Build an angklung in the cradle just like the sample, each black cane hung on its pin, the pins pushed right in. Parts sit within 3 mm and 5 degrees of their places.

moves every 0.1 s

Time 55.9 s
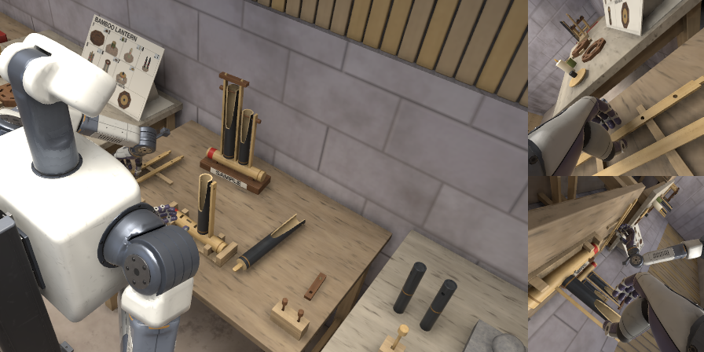C541 R464739472578499563437511577047t515516624i521577626m504578625r488578622l473580609e465734345 L409776567499600499578500438028t515475625i521433625m504432625r488432622l473430609e366685516

L501507500
L500503500
hold
hold
Lt500491500i500508500m500509500
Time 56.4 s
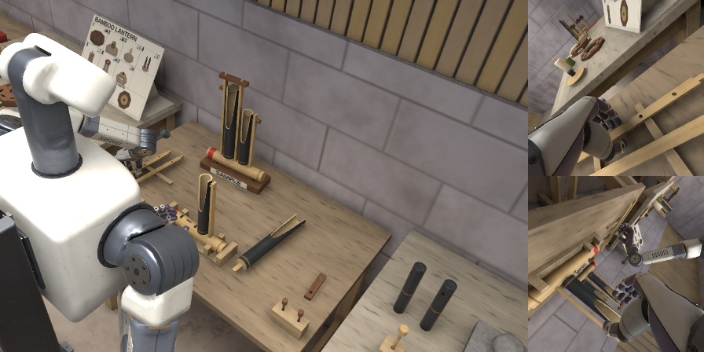C541 R464739472578499563437511577047t515516624i521577626m504578625r488578622l473580609e465734345 L409777566500600500578500438027t515474625i521433625m504432625r488432622l473430609e367686516

hold
hold
hold
Lt500496499i499503500m500503500
Lt501494498i499504500m501504499
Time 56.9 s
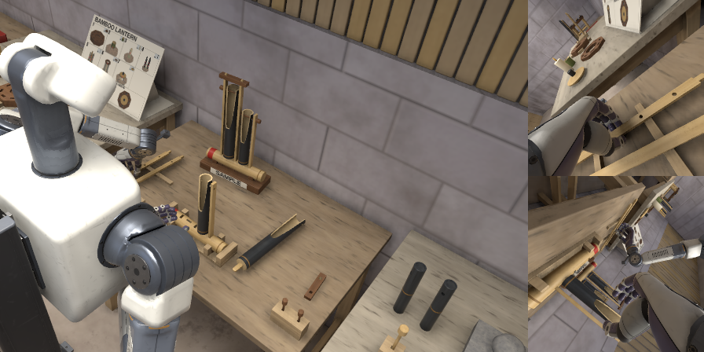C541 R464739472578499563437511577047t515516624i521577626m504578625r488578622l473580609e465734345 L409777566500600500578500438014t515468625i521439625m504439626r488432622l473430609e367686516

Lt501493497i499505500m501505499
Lt501492496m501505498
Lt500490497i499505499
Lt500489497i500505498m499504497
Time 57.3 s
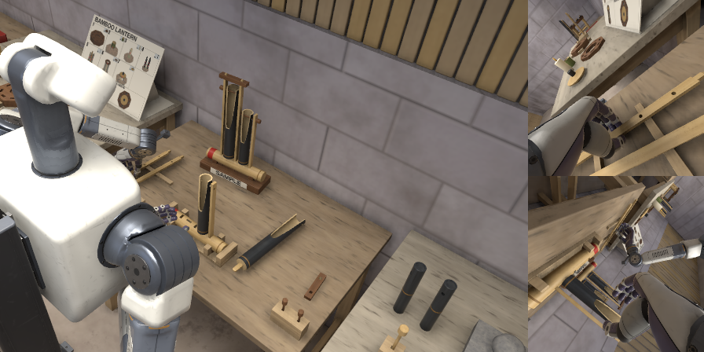C541 R464739472578499563437511577047t515516624i521577626m504578625r488578622l473580609e465734345 L409777566500600500578500438012t516467624i520440626m505441626r488432622l473430609e367686516

hold
hold
L500492500
L500483500
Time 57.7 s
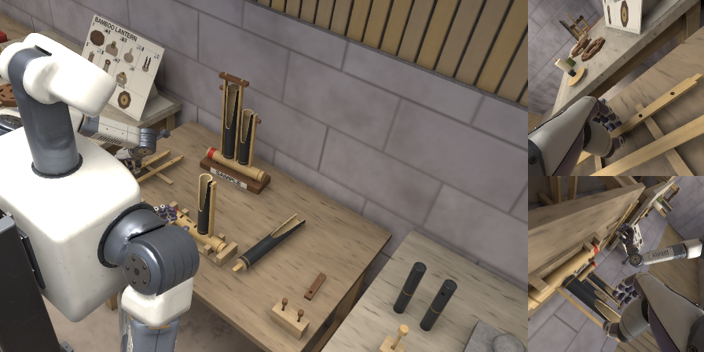C541 R464739472578499563437511577047t515516624i521577626m504578625r488578622l473580609e465734345 L409775566500600500578500438012t516467624i521440626m503440625r488432622l473430609e366686516

L500471501
L500467500
L500470500
L501479500500500500500
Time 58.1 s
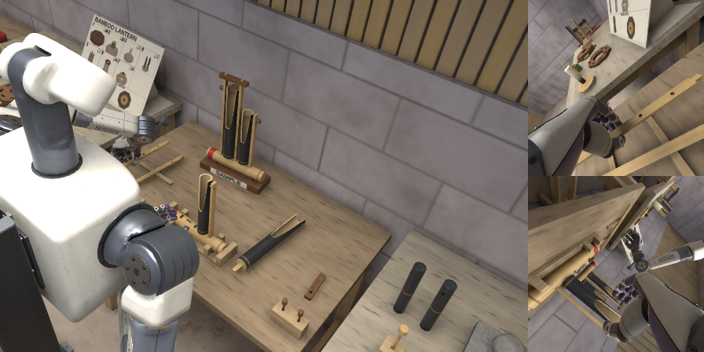C541 R464739472578499563437511577047t515516624i521577626m504578625r488578622l473580609e465734345 L409764567500600500578500438012t516467624i521440626m503440625r488432622l473430609e362681517

L500490500
L500496500
hold
hold
hold
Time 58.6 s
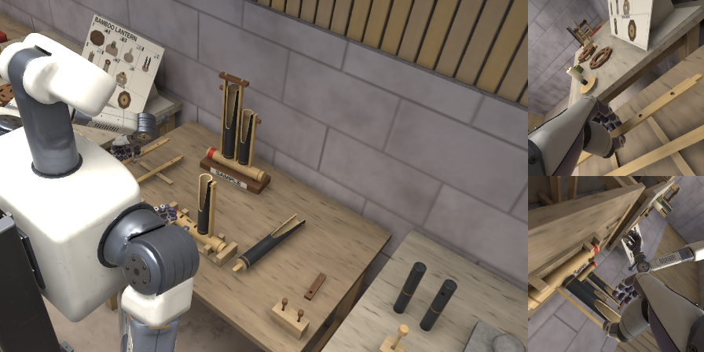C541 R464739472578499563437511577047t515516624i521577626m504578625r488578622l473580609e465734345 L409762567500600500578500438012t516467624i521440626m503440625r488432622l473430609e361680517

L505494494501503495500e490492499
L510487488502507490500
L512480483503510486500
L514478481503511484500
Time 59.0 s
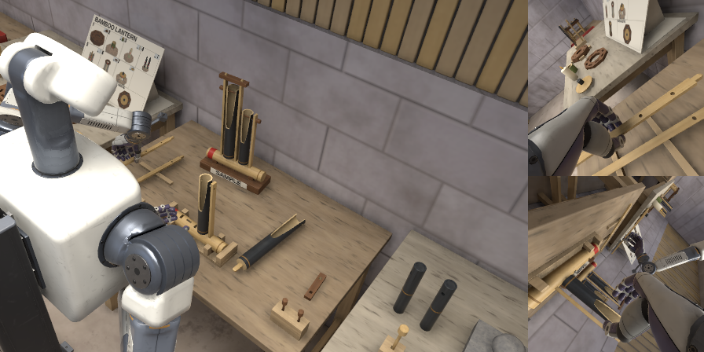C541 R464739472578499563437511577047t515516624i521577626m504578625r488578622l473580609e465734345 L412758563510599501573493432012t516467624i521440626m503440625r488432622l473430609e355676516

L515478480503512483500
L516479480503512483500
L516479481504511483500
L516478481503511483500
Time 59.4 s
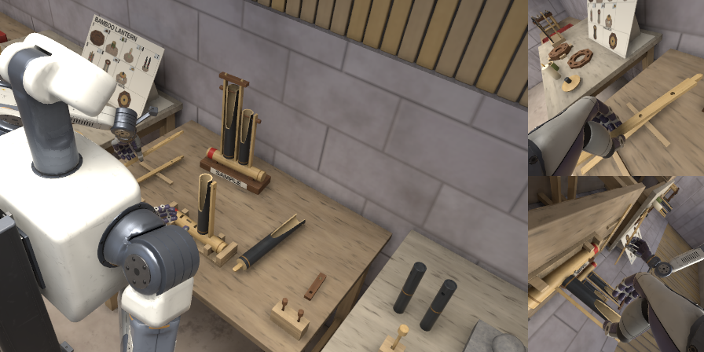C541 R464739472578499563437511577047t515516624i521577626m504578625r488578622l473580609e465734345 L419749555533594502558481421012t516467624i521440626m503440625r488432622l473430609e343672512

L516478481503512483500
L516479481503512483500
L516480481503512483500
L516481482503512483500
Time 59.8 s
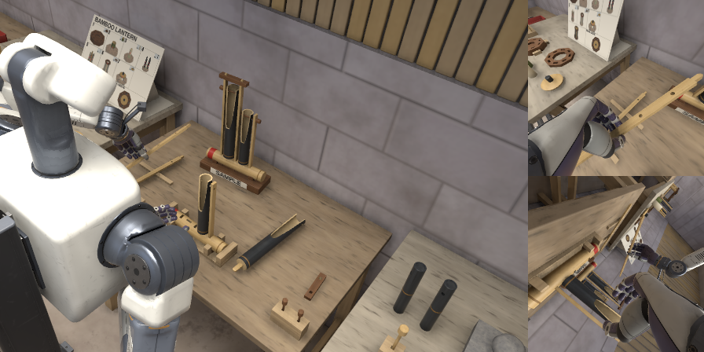C541 R464739472578499563437511577047t515516624i521577626m504578625r488578622l473580609e465734345 L426740547554584498540473412012t516467624i521440626m503440625r488432622l473430609e334667507

L516482481503512483500
L516483481504511483500
L516485482504511483500
L517486483503512483500
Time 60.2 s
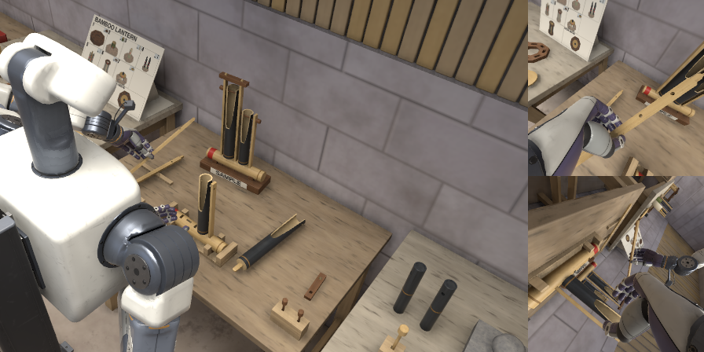C541 R464739472578499563437511577047t515516624i521577626m504578625r488578622l473580609e465734345 L433733539571570491519470407012t516467624i521440626m503440625r488432622l473430609e328664502

L517488482503512483500
L517488483503511483500
L517489482503511482500
L516490483503511483500
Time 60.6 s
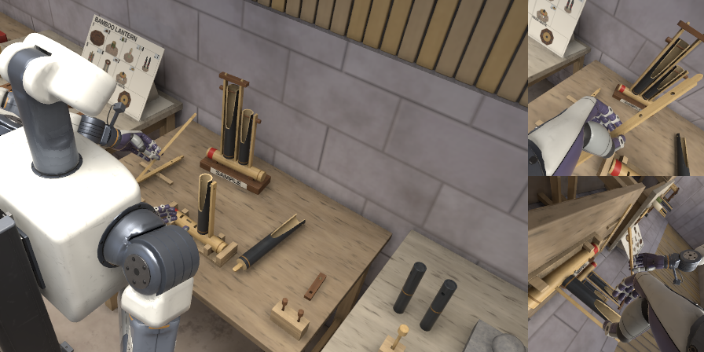C541 R464739472578499563437511577047t515516624i521577626m504578625r488578622l473580609e465734345 L439728532582555483499471404012t516467624i521440626m503440625r488432622l473430609e325664500

L513493485503510486500
L511495489502508489500
L510496490502506491500
L510496491502506492500
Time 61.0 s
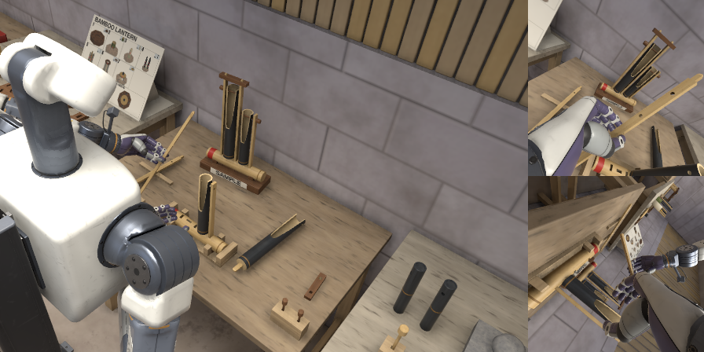C541 R464739472578499563437511577047t515516624i521577626m504578625r488578622l473580609e465734345 L444725526588540473482475405012t516467624i521440626m503440625r488432622l473430609e325667499

L511496490502506491500
L511496490502507490500
L511496489502507489500
L513494488503508487500
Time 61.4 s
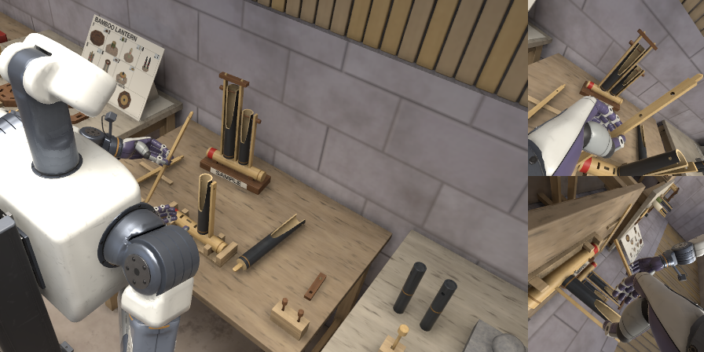C541 R464739472578499563437511577047t515516624i521577626m504578625r488578622l473580609e465734345 L449723521589528465469481407012t516467624i521440626m503440625r488432622l473430609e324679494

L516494485503510485500
L518494483503511484500e512550478
L521494481503511483500e517544484
L526495478503511483500e523539490
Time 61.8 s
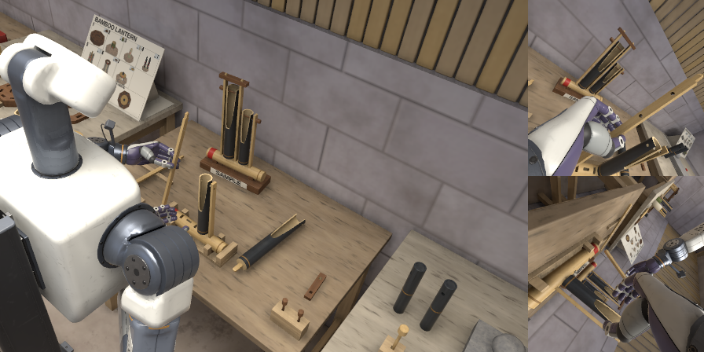C541 R464739472578499563437511577047t515516624i521577626m504578625r488578622l473580609e465734345 L455720514587511453453492412012t516467624i521440626m503440625r488432622l473430609e327697486

L531498475503510484500
L532501475503508488500
L531504476502505493500
L526505481501503497500
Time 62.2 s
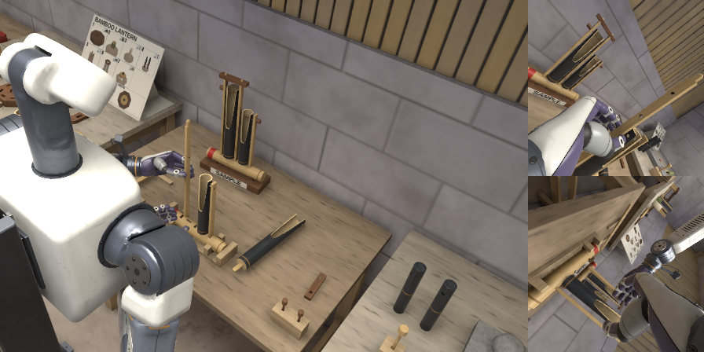C541 R464739472578499563437511577047t515516624i521577626m504578625r488578622l473580609e465734345 L467719504582498443443503418012t516467624i521440626m503440625r488432622l473430609e338711482

L521505485500501499500
L512503491
L505502496
hold
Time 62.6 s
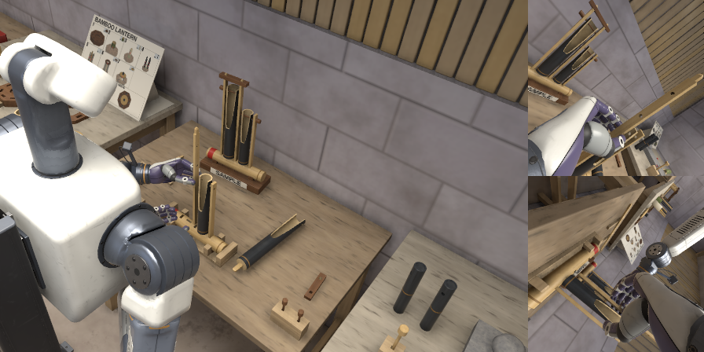C541 R464739472578499563437511577047t515516624i521577626m504578625r488578622l473580609e465734345 L472721499582497442443504418012t516467624i521440626m503440625r488432622l473430609e342714482

L500500500
hold
L500501500
L501505500
L502509500
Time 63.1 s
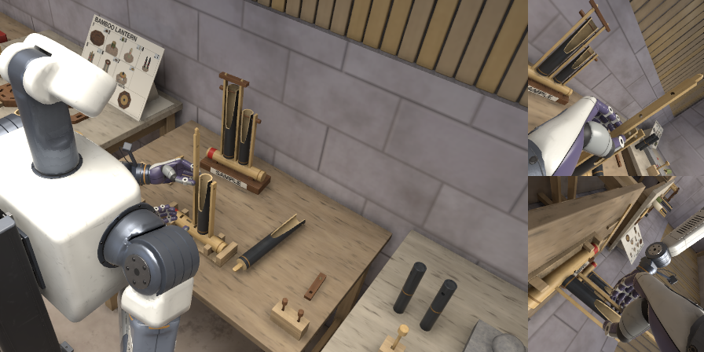C541 R464739472578499563437511577047t515516624i521577626m504578625r488578622l473580609e465734345 L472721499582497443443504418012t516467624i521440626m503440625r488432622l473430609e342715482

L502510500
L501510500
L500510500
L499512500500499500500
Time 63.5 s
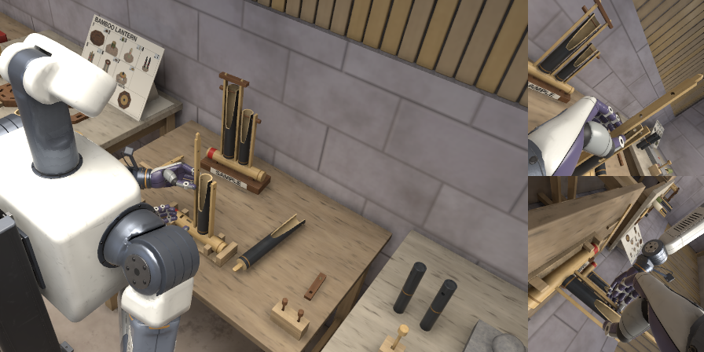C541 R464739472578499563437511577047t515516624i521577626m504578625r488578622l473580609e465734345 L473725499582497442443504418012t516467624i521440626m503440625r488432622l473430609e344716480

L499513500
L499513500500499499500
L499513500500499499500
L500511499
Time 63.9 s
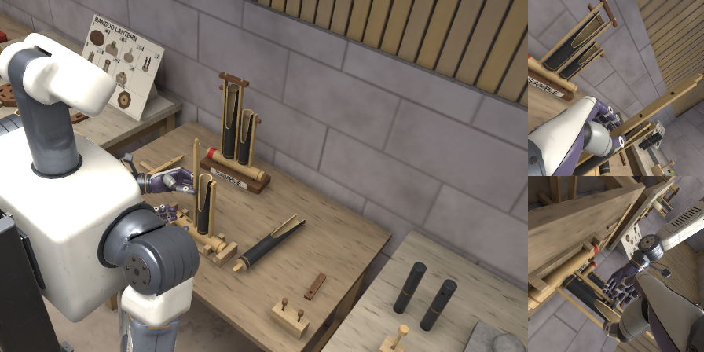C541 R464739472578499563437511577047t515516624i521577626m504578625r488578622l473580609e465734345 L472730499582496444444504417012t516467624i521440626m503440625r488432622l473430609e345719477

L500507500500499500500
hold
hold
R507496492t500503500i500496500m500497500r500496500l500496500 Lt499499500i500500499m501500500
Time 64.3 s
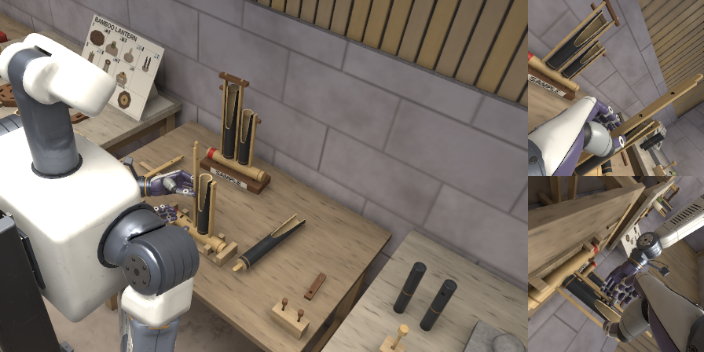C541 R464739472578499563437511577047t515516624i521577626m504578625r488578622l473580609e465734345 L472732499583496444444504417012t516467624i521440626m503440625r488432622l473430609e346720475

R516492483t500505500i500494500m500495500r500495500l500495500 Lt499500500i500500499
R527488471500501502500i500494499r500495500l500495500 Lt500501500i500499500m500499500r500499500l500499500
R535486465499503505500t500504500i500495499m500495500r500495500l500495500 Lt500502500i500498501m499498500r500497500l500497500
R540488465498505510500t500504500i500497500m500496500l500496500 L499500500t500504500i500496501m499496500r500495500l500495500
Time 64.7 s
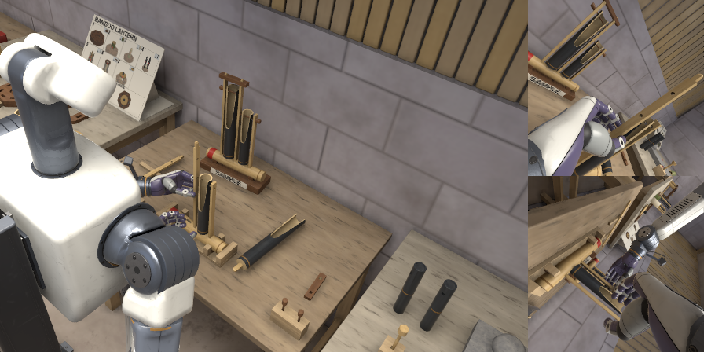C541 R473735462578502562438509578036t515521624i521571625m504572625r488572622l472574609e471730334 L472732499583496444444504417015t515469624i521438626m504439625r488431622l473429609e345720476

R542491470497507514500 L498500501t500514500i500485500m500486500r500488500l500486500
R539496476496508517500m500499500 L495501503t500520500i500479499m500483500r500484500l500481499
R535498481496509518500t501512497i500494498m500497499 L494503505m501484500l501490500
R532501485496510518500t500503500i500497500m500499500 L496509504499501501500i500491499m501489500r500496500l500498500
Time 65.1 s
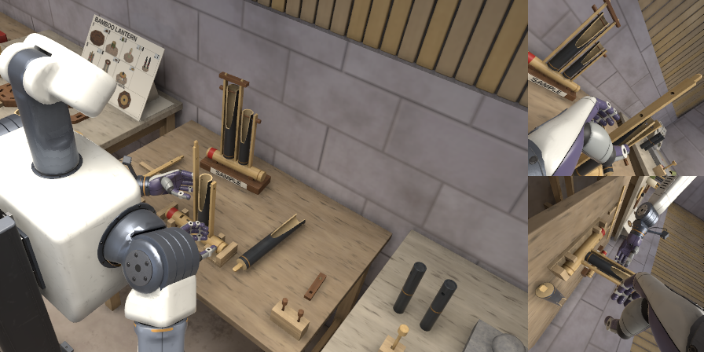C541 R488733451581521554445500583028t515525624i521568625m504569625r488570622l472572609e479724325 L471732500583496444444504417051t515486625i521419626m503422625r488415622l473410609e345720476

R531502488496510518500t501510498i500495499m500497499 L499516501499502502500l500504500e504502501
R530502489495510518500t500495502i500503501m500501501 L502520499499503503500e507504501
R530502489495509518500 L504522499500503503500e508504501
R530502488496509518500 L505521499500503502500
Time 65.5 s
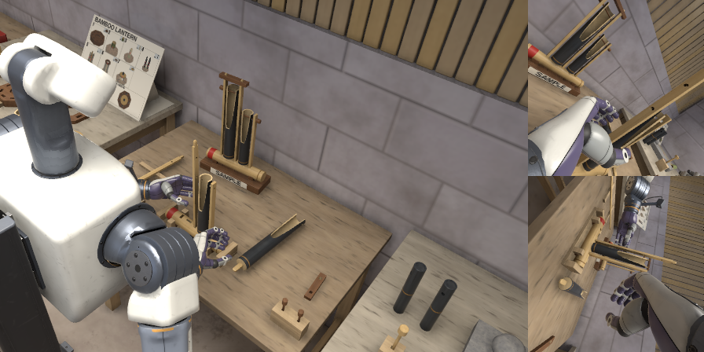C541 R498735446580541543456493589023t516529624i521566625m504568625r488570622l472571609e485722323 L471738500581498442442502419058t515490624i521417625m504416625r488416622l473415609e347721476

R531502488496509518500i500502500 L505521498499502502500
R531502488496509518500 L507517496499502502500
R531502488496509518500 L509513494
R532503489496510519500 L511507492500501501500
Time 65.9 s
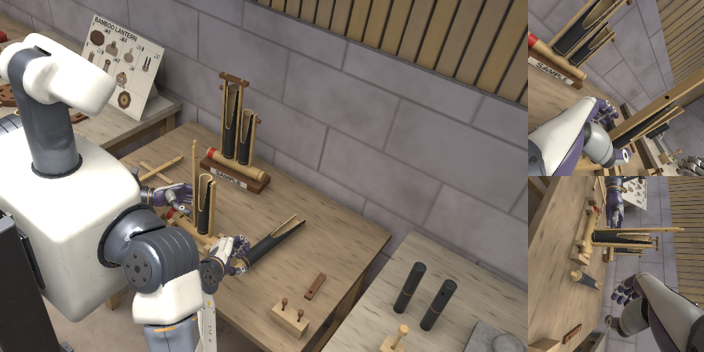C541 R511737439570564531471487595029t515525625i521569625m504569626r488570622l472571609e496718321 L474747499580499439439500420058t515490624i521416625m504416625r488416622l473414609e351723476

R532503489495509519500 L512503492
R532503488495509518500 L512501492
R532503488496509518500e534477496 L511500492
R531504488496509518500e531476495 L507500495
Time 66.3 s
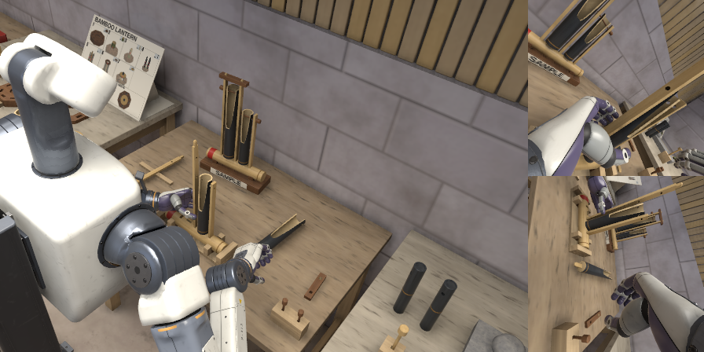C541 R523739434554582519487486598029t515525625i521569625m504569626r488570622l472571609e508712320 L478747495579500439439500421058t515490624i521416625m504416625r488416622l473414609e354724476

R532503488496509519500
R532503488495509519500
R532504488495509518500
R532504488496509518500
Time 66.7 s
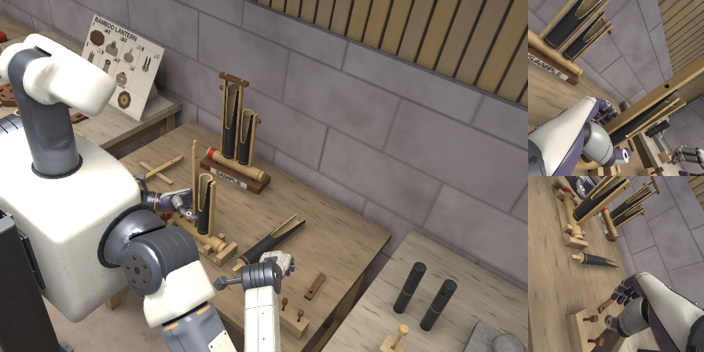C541 R534740428534594509502489599029t515525625i521569625m504569626r488570622l472571609e519701317 L479747495579500439439500421058t515490624i521416625m504416625r488416622l473414609e354725476

R532504488496509518500
R532504488496509518500
R531504488496509518500
R527503490497508515500
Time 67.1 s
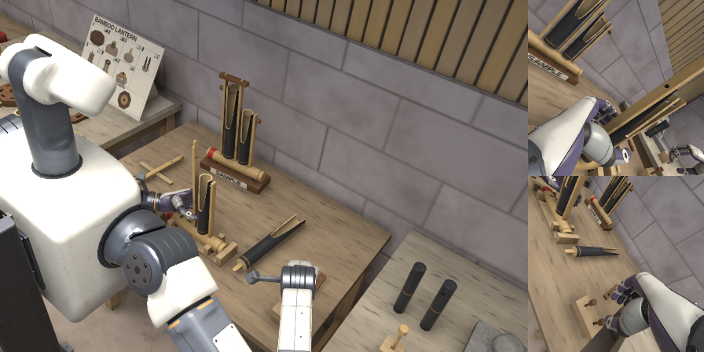C541 R546742423510599502516496599029t515525625i521569625m504569626r488570622l472571609e527690316 L479747495579500439439500421058t515490624i521416625m504416625r488416622l473414609e354725476

R520502493497506511500
R511501496498503506500
hold
hold
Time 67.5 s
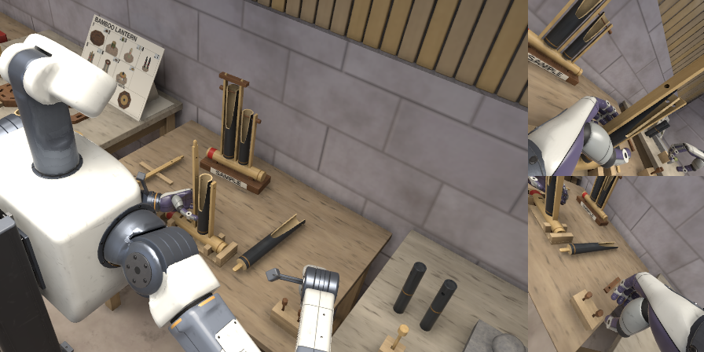C541 R551743420499600500521500598029t515525625i521569625m504569626r488570622l472571609e530686317 L479747495579500439439499421058t515490624i521416625m504416625r488416622l473414609e354725476

hold
Lt502486500i500512500m500511500
hold
Li500512500m500511500
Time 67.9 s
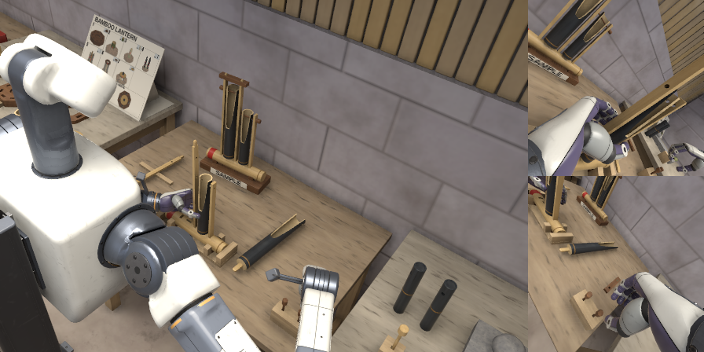C541 R551743420500600500521500598029t515525625i521569625m504569626r488570622l472571609e530686317 L479747495579500439439499421041t517480625i521425625m504424625r488416622l473414609e354725476

Li500506500m500507500
Lt500497500i500505500
Lt500495500i500507500m500505500
Li500509499m499507500
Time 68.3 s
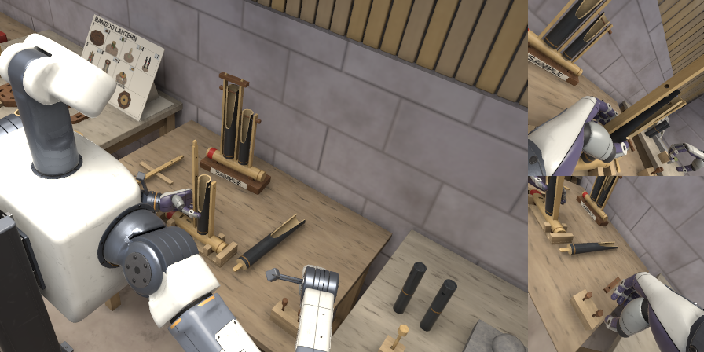C541 R551743420500600500521500598029t515525625i521569625m504569626r488570622l472571609e530687317 L479747495579500439439500421033t517479625i521431626m504430626r488416622l473414609e354725476

Li500510498m499508499
Lm499508498
Li499506498m500506497
hold
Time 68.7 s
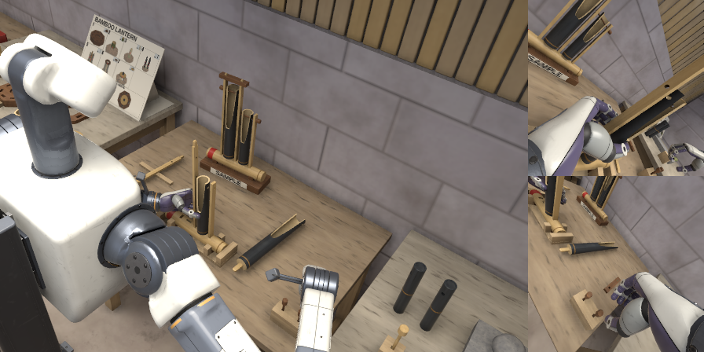C541 R551743420500600500521500598029t515525625i521569625m504569626r488570622l472571609e530687317 L479747495579500439439500421033t516481626i521434626m503433626r488416622l473414609e354725476

hold
hold
R499510500
R499519500
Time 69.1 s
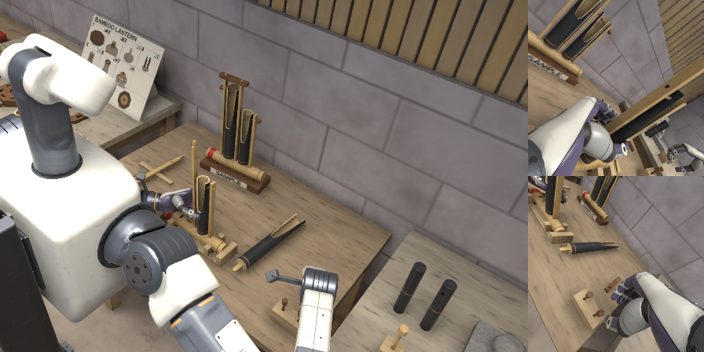C541 R550745420500600500521500598029t515525625i521569625m504569626r488570622l472571609e529687317 L479747495579500439439500421033t516481625i521433625m503433625r488416622l473414609e354725476

R499524501
R499522501
R499518500
R499513500
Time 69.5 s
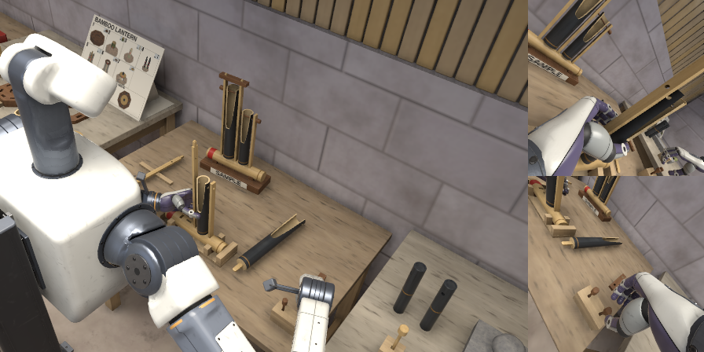C541 R550753421500600500521500598029t515525625i521569625m504569626r488570622l472571609e528692318 L479747495579500439439500421033t516481625i521433625m503433625r488416622l473414609e354725476

R500511500
R500511500
R500511500
R500510500
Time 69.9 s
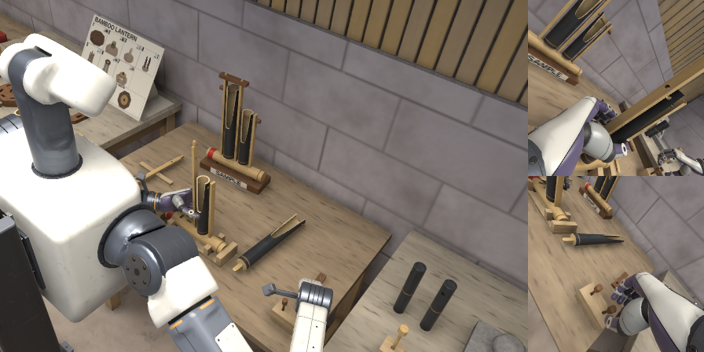C541 R550757421500600500521500598029t515525625i521569625m504569626r488570622l472571609e526694319 L479747495579500439439500421033t516481625i521433625m503433625r488416622l473414609e354725476

R500506500
R500502500
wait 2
Rt501511500i500492501m500491501
hold
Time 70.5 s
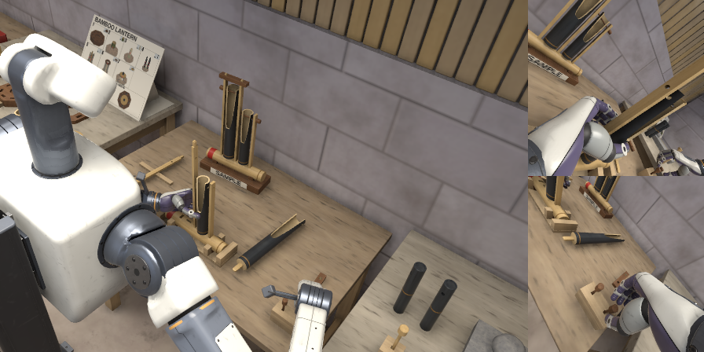C541 R550758421500600500521500598026t516527625i521568626m504567626r488570622l472571609e526695319 L479747495579500439439500421033t516481625i521433625m503433625r488416622l473414609e354725476

Ri500492500m500490499
Ri500493499
Rm500497499
Rt499503499m500496499
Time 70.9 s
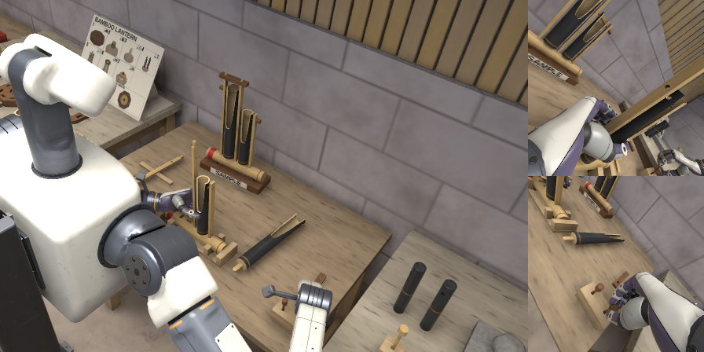C541 R550758421500600500521500598009t516535625i521558626m504558626r488570622l472571609e526695319 L479747495579500439439500421033t516481625i521433625m503433625r488416622l473414609e354725476

Rt499505498i500496499m500495499
Rt499506497i500495499m500494498
Rt499508497m501494498
Rt499510496i499495499
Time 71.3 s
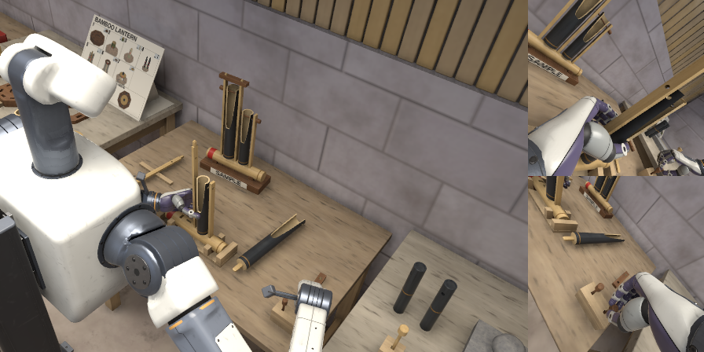C541 R550758421500600500521500598007t516535624i521556626m504556626r488570622l472571609e526695319 L479747495579500439439500421033t516481625i521433625m503433625r488416622l473414609e354725476

Rt499513496i499497499
hold
hold
R500492500t497502500i500501499m499500499
